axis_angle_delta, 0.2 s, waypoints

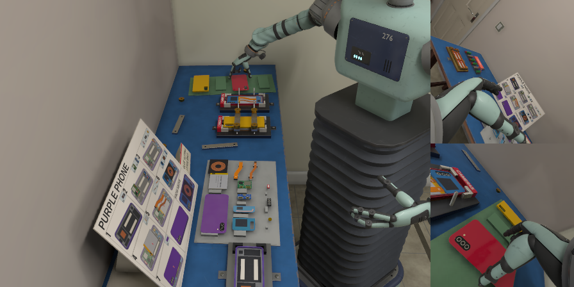R 13 -716 861, 0 0 -100, 84 -54 0, 59, tips 13 -9 104, 13 88 104, 6 36 62. L 417 291 1109, 17 -98 6, -94 -15 29, 81, tips 13 10 103, 18 -89 104, 3 -89 105. Base. Camera 984 622 1688, -42 -69 -59, -83 55 -5

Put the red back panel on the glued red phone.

right position: 0.1 0.0 -1.3; thumb: 0.0 0.0 0.0; index: 0.0 0.0 0.0; middle: 0.0 0.0 -0.1
left position: 0.0 0.0 0.0
base: 0.0 0.0 0.0
